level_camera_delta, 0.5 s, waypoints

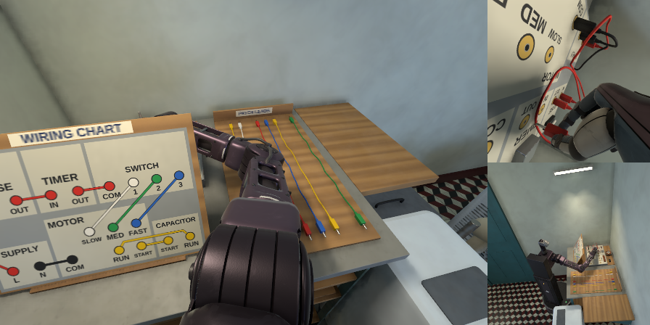R -363 402 541, -56 43 71, -77 5 -64, 2, tips 16 28 104, 16 47 106, 6 38 53, -8 36 47, -18 35 43. Base. Head -80 42. Camera 485, 0 67 74, 100 0 0

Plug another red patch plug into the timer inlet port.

R471497490493504501498t502517494i500481491m500500500r500499500l500499501 B500500500
